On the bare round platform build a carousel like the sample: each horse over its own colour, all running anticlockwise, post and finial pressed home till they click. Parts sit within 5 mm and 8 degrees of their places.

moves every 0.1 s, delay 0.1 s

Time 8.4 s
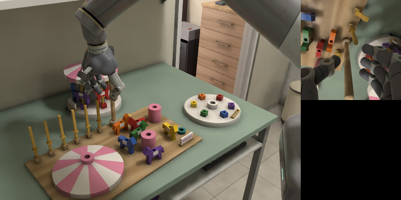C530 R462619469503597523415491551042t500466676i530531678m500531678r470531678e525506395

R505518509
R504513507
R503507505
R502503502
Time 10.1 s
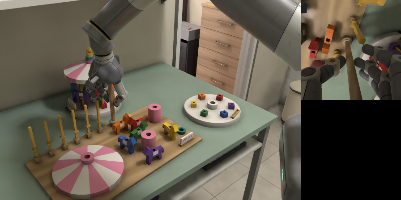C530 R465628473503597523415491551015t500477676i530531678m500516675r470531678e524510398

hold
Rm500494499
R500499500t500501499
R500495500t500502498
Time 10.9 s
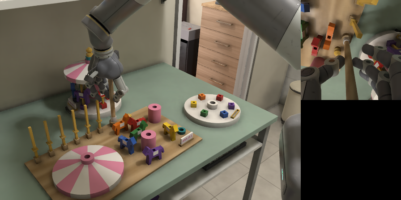C530 R464622473503597523415490551012t500476675i530531678m500512675r470531678e525508398

R500489500
R500495500
hold
hold
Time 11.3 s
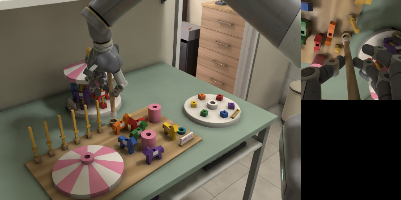C530 R465618473503597523415490551012t500477675i530531678m500512675r470531678e527506397

R500493500
R502485499
R508476493
R516470485
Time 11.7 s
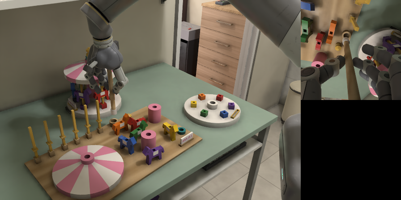C530 R465613473503597523415491551012t500477675i530531678m500512675r470531678e528504396

R532471477
R547478474
R558486480
R563492489
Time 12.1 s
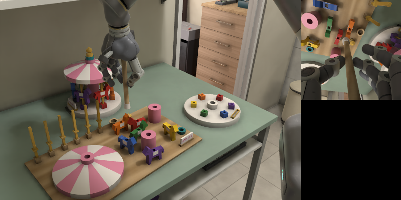C530 R481602463502597523415490551012t500477675i530531678m500512676r470531678e540489388

R564497503
R564500515
R561502524
R558504531
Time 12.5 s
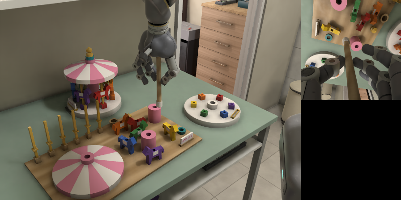C530 R510601466502597523415490551012t500477675i530531678m500512676r470531678e556478385

R555505536
R553507539
R552509540
R551511539
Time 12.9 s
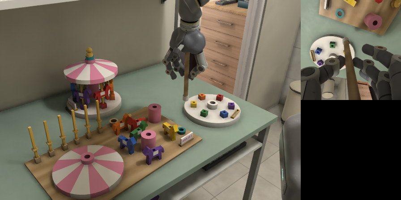C530 R534604482503597523415491551012t500477675i530531678m500512676r470531678e564477393

R547513536
R543515531
R537515522
R530514514
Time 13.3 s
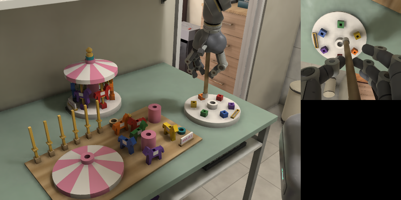C530 R555610497503597522415491551012t500477675i530531678m500512676r470531678e568480405

R520510507
R511507503
R504503500
R501501499
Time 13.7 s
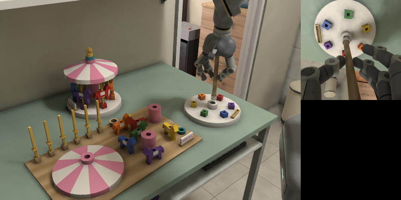C530 R562615500503597523415491551012t500477675i530531678m500512676r470531678e570482411

hold
hold
R501502500501500502500
R502504500502500504500
R502506500
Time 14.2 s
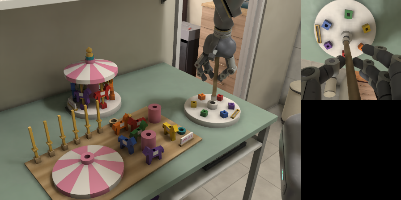C530 R562615500502597523415489551012t500477675i530531678m500512676r470531678e571482411

R500507500
R499509500
R500511500499500501500
R502511501494500504500
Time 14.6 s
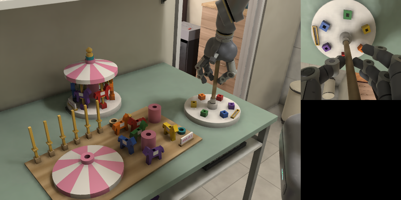C530 R563618500500597524415487551012t500477675i530531678m500512676r470531678e572483413

R502509502490500507500
R502507503489500507500
R501504502490500506500
R500502501494500504500
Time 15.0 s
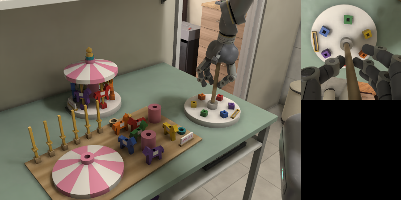C530 R563623501492599512416487553012t500477675i530531678m500512676r470531678e577487421

hold
hold
hold
R499502500499500498500t500501500m500497499
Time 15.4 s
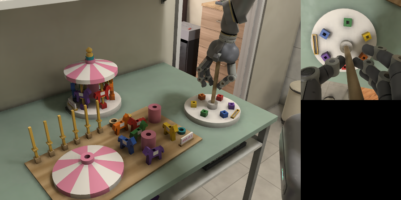C530 R563623501489599507417487554012t500477675i530531678m500512676r470531678e579488423

R499504500497500496500
R499506500
R500508500t500501500
R501509499
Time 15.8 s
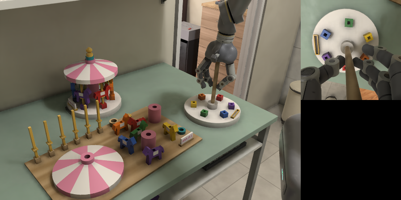C530 R563625501492600504416491554012t500477675i530531678m500512676r470531678e576490425

R500509500
R500511500
R500514499
R499516498
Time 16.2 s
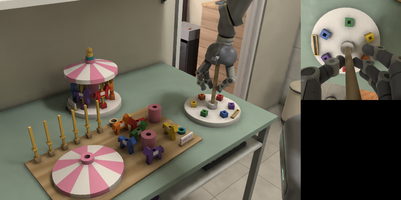C530 R563627502492600505416491554012t500476676i530531678m500512676r470531678e576491426

R499518498
hold
R499519497
hold
hold
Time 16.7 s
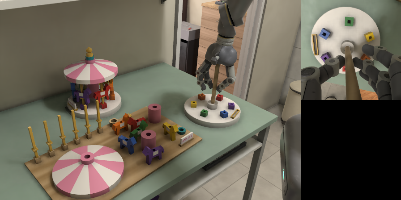C530 R563627502492600505416491554012t500476676i530531678m500512675r470531678e576491426

R499513498e494504502
R499507497e495501499
R499499498e499497497
R499492498e501495495
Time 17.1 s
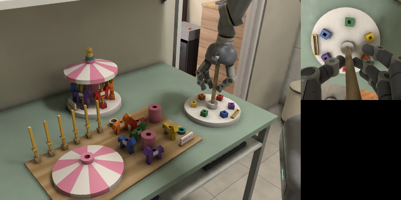C530 R563626501492600504416491554012t500476676i530531678m500512676r470531678e575491426

R499490498
R500490499
R500492500
R500494501
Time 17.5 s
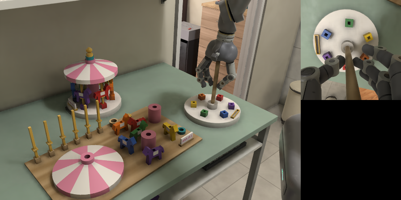C530 R563623501492600504416491554013t500476676i530531678m500513676r470531678e575489424

R500496500
hold
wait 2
Rt500501500m500498499
Rt500499500m500500501
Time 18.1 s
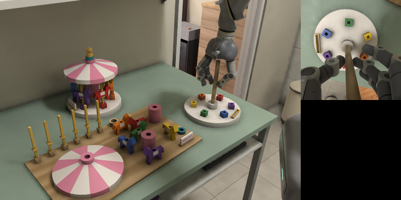C530 R563621501492600504416491554013t500476676i530531678m500513676r470531678e575489423

R500500500500499500500t500498500i500502500m500502500r500502500
Rt500497500i500503500m500503500r500503500
Rt500496500i500505500m500504500r500505500
R500500499t500490500i500508500m500513501r500508500
R497498494500501500500t500482500i500515500m500524501r500515500
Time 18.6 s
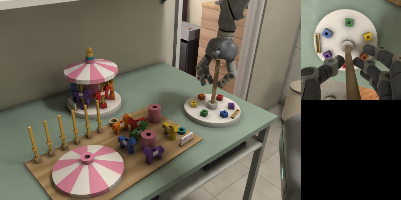C530 R563621501492600504416491553018t500474676i530534678m500515676r470534678e576489423

R493496489i500511500m500523501r500511500
R489494484i500505500m500516501r500505500
R487493479i500498500r500498500
R485492478m500503500r500496500
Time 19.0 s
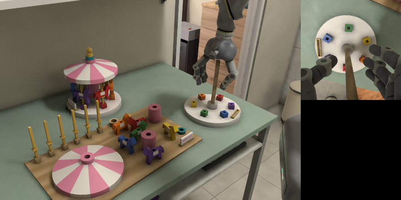C530 R560620496492600504416491554058t500458676i530546678m500539678r470546678e575486419

R485492477500501500500i500497500r500497500
R482492476498507499500m500501500
R479492475496515499500
R474493475494523499500
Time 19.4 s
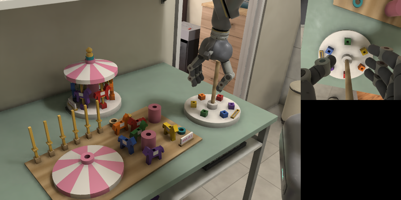C530 R553616486493600504419492558062t500456676i530543678m500542678r470543678e573482411

R471495475493530499500
R471496477492532498500
R474498479492533497500
R476499482493533497500
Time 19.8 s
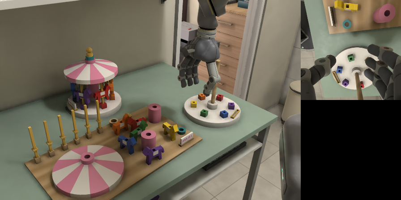C530 R541614475495600497450500587063t500456676i530543678m500542678r470543678e566481405

R477500483493533496500
R478500483493533495500
R479502483493533494500
R479502483494533494500
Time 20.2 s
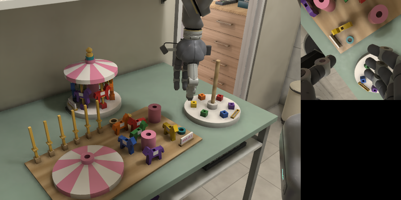C530 R531613467498599488500512599063t500456676i530543678m500542678r470543678e557483402

R479503484494533493500
R479504484494532492500
R479506483495532492500
R479507483495532491500
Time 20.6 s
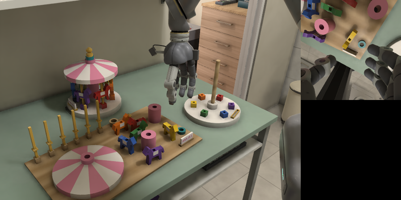C530 R521615459501598479550518585063t500456676i530543678m500542678r470543678e548488399

R479508483495532490500
R478510483495532490500
R477512482496531489500
R477515481496530489500
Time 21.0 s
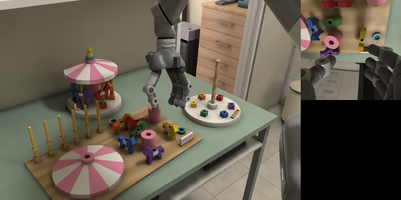C530 R512618451503596471587512549063t500456676i530543678m500542678r470543678e538494396

R476517480496528489500
R479517483497522491500
R484516486498516494500
R490512491499510496500
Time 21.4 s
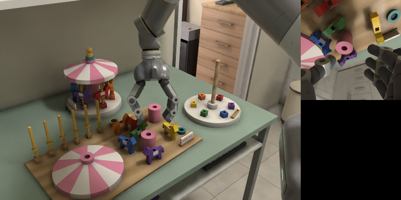C530 R502625443505593464600498509063t500456676i530543678m500542678r470543678e527503393

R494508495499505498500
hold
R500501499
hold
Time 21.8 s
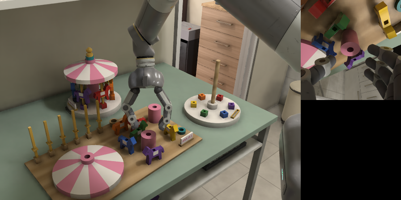C530 R498629440506592462600493499063t500456676i530543678m500542678r470543678e524507392

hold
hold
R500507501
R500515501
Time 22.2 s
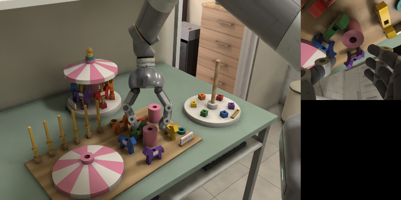C530 R499629440505592462600494499063t500456676i530543678m500542678r470543678e524506392

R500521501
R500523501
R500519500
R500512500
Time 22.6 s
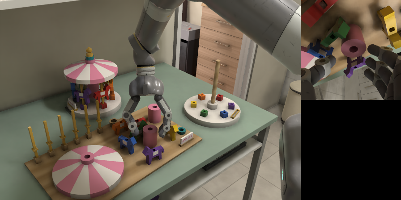C530 R499638440506592462600494499063t500456676i530543678m500542678r470543678e521512394

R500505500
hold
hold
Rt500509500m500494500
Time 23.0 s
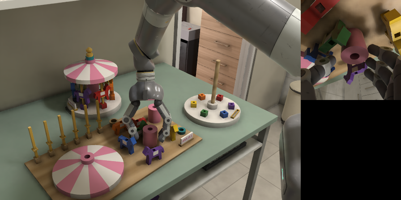C530 R498641440505592462600494499063t500456676i530543678m500542678r470543678e520514395

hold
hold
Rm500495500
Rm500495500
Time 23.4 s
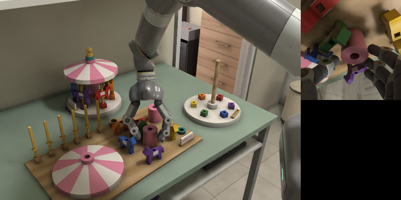C530 R498641440505592462600494499050t500464676i530543678m500537678r470543678e520513395

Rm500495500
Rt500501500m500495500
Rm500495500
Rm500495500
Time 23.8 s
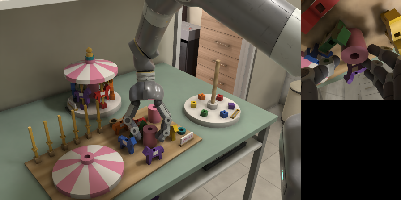C530 R498641440505592462600494499043t500465676i530543678m500531678r470543678e520513395

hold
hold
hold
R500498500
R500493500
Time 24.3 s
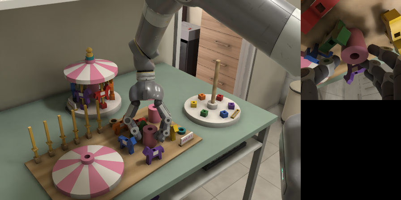C530 R498641440505592462600494499038t500465676i530543678m500527678r470543678e520513395

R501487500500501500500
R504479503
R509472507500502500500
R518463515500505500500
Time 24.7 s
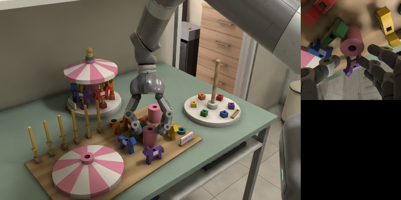C530 R500633441505593463600494498038t500465676i530543678m500527678r470543678e522510394

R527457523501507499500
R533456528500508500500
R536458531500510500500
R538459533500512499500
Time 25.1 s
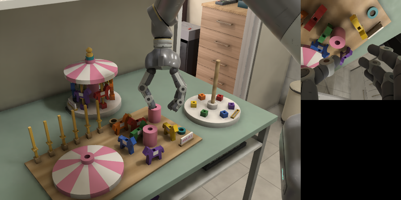C530 R512615452500593463599494486038t500465676i530543678m500527678r470543678e531499395

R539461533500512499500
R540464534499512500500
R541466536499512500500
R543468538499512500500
